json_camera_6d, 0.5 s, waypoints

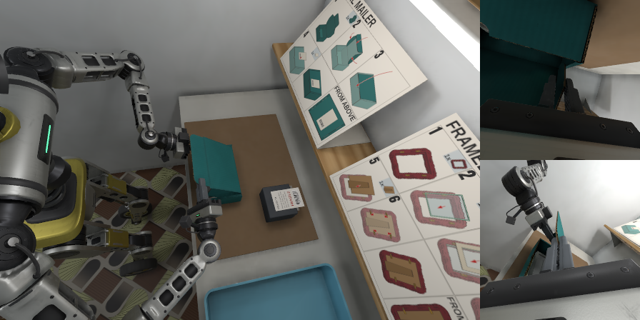R -126 73 708, -19 -88 44, 70 -43 -56, 2. L -141 -56 871, 84 8 54, -22 -85 47, 16. Base. Camera 865, 10 -47 -88
{"right": {"position": [-0.126, 0.073, 0.708], "rotation": [-0.688, -0.207, -0.696, 0.702, -0.435, -0.565], "gripper": 0.002}, "left": {"position": [-0.141, -0.056, 0.871], "rotation": [-0.496, 0.518, 0.696, -0.223, -0.851, 0.475], "gripper": 0.016}, "base": [0.000, 0.000, 0.000]}

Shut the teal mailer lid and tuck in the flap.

{"right": {"position": [-0.127, 0.074, 0.709], "rotation": [-0.685, -0.211, -0.697, 0.704, -0.438, -0.559], "gripper": 0.000}, "left": {"position": [-0.161, -0.059, 0.859], "rotation": [-0.499, 0.507, 0.703, -0.213, -0.858, 0.467], "gripper": 0.016}, "base": [0.000, 0.000, 0.000]}
